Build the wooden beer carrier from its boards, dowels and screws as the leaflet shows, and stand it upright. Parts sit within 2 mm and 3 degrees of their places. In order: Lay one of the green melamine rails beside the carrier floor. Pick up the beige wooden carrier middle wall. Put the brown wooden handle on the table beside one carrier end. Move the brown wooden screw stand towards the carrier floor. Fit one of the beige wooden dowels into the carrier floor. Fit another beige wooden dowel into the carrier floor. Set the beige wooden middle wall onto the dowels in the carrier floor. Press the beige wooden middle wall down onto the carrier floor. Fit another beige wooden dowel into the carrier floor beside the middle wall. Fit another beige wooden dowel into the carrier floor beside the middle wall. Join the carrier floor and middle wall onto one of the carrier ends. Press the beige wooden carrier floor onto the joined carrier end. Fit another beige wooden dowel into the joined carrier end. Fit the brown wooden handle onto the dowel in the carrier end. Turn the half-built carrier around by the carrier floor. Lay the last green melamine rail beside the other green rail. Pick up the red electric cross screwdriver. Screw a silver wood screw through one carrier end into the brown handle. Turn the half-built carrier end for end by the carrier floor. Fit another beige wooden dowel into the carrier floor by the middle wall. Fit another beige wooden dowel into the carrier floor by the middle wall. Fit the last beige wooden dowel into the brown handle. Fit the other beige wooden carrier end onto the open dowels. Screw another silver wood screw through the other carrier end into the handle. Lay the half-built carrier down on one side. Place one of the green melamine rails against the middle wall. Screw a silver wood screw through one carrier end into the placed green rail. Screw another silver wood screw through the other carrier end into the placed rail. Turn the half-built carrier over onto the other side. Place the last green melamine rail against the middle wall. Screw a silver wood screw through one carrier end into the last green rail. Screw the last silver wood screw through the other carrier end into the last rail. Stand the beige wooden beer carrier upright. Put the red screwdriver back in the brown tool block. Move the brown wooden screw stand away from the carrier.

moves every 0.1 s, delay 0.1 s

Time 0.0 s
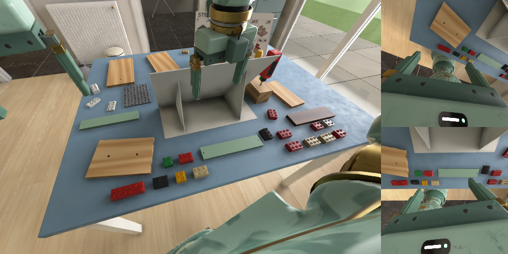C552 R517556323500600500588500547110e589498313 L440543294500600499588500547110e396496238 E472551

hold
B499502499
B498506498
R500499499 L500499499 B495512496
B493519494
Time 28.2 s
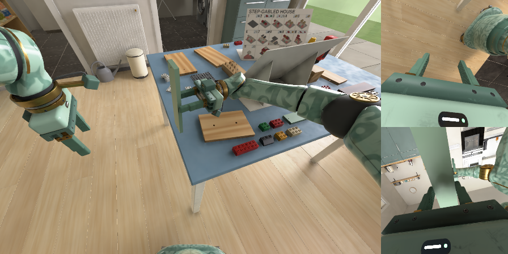C551 R489572332409499459541501409049e583554299 L432580302500600500541500409071e372539264 E500550

R501502499510500496500
R502503499514499494500
R503503499516498493500
R503503499518498492500
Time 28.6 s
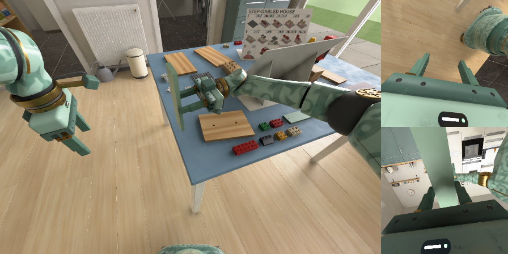C551 R490573331410511459542512410049e585549300 L432580302500600500541500409071e372539264 E500550

R503503499518497492500
R503503498518496492500
R503503498518496492500
R503503499518495492500
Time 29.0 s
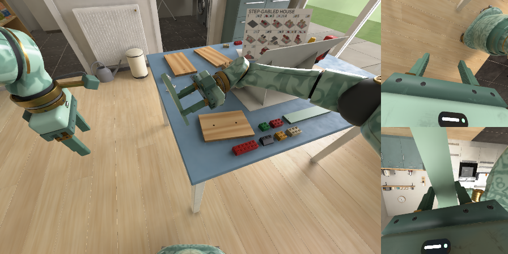C551 R491575331413530460548528417049e586544300 L432580302500600500541500409071e372539264 E500550

R503503499517494492500e498479501
R503503499516494492500
R503503498516493492500
R503503499517492492500
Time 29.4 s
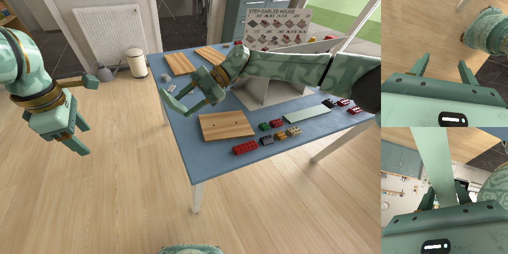C551 R492576331422551465559543431049e586534300 L432580302500600500541500409071e372539264 E500550

R503503499516492491500
R503502499515491491500
R503503498515491491500
R503503499515490491500
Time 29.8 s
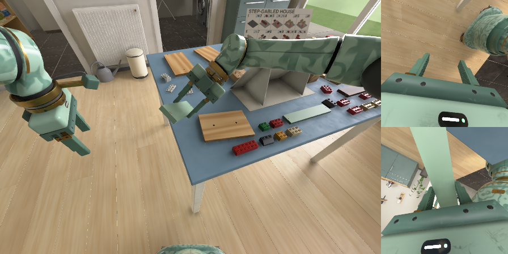C551 R493578330434568470572548451049e583527300 L432580302500600500541500409071e372539264 E500550

R503503499514490490500
R503502499513490490500
R503502498513489490500
R503503498513488490500e486480498
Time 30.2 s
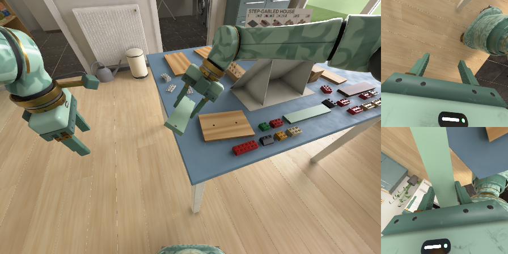C551 R494580330446581476583546469049e580521300 L432580302500600500541500409071e372539264 E500550

R503503499512488489500
R503502499511488489500
R503502499511488489500
R503503499510487489500
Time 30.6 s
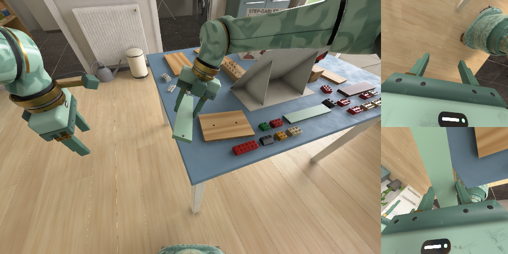C551 R496581330466593484594534495049e572512299 L432580302500600500541500409071e372539264 E500550

R503505499509487488500
R503512499509487488500
R502522499508487488500
R503537499507488489500
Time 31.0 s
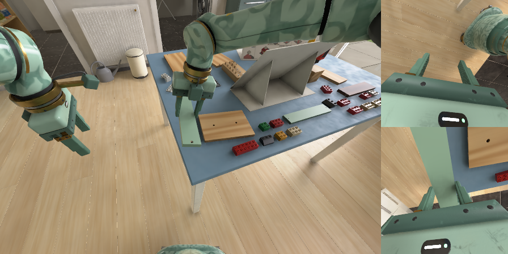C551 R497584329482598491597519515049e566509298 L432580302500600500541500409071e372539264 E500550

R502549499506490491500
R502554498504492493500
R502553499503494494500e478524506
R501544499502497496500e484522504
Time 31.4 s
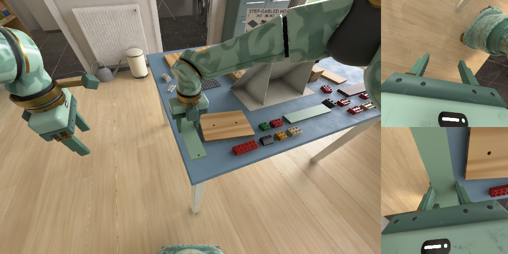C551 R498604329497600498595504531049e557516301 L432580302500600500541500409071e372539264 E500550

R500533499
R500524499501500500500
R500517500
R500508500
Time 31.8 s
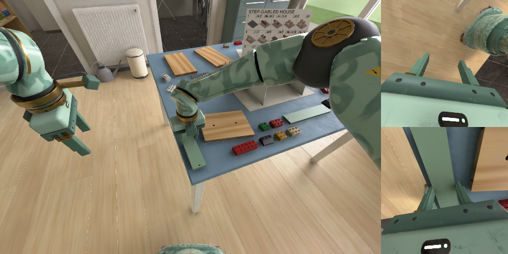C551 R498620329501600500594500533049e552525302 L432580302500600500541500409071e372539264 E500550

R501506499
hold
hold
R501506499500500500522
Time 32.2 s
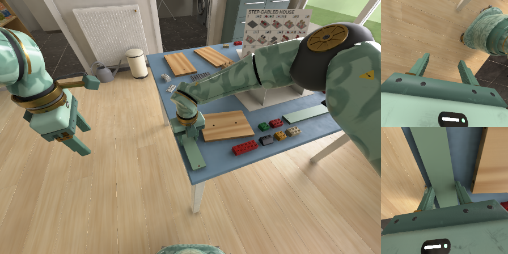C551 R498621330500600500594500533049e552526303 L432580302500600500541500409071e372539265 E500550

hold
hold
hold
R499501499
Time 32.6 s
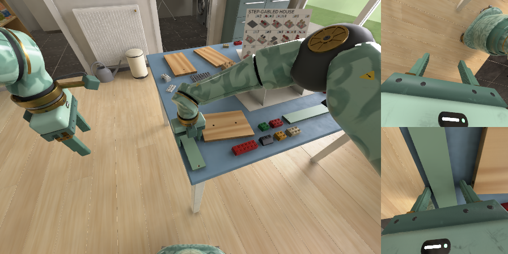C551 R498621330499600500594501533071e552526303 L432580302500600500541500409071e372539264 E500550

R499490499
R500476499500501499500
R508462497500504499500
R517455493500508500500
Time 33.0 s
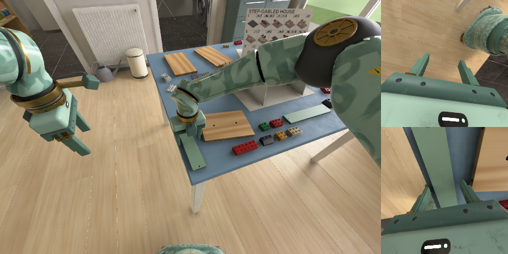C551 R498615329500600500595500532071e555520302 L432580302500600500541500409071e372539264 E500550

R525453491500512500500
R529454490500514500500
R531455489500515500500
R531455489499515500500e530466480
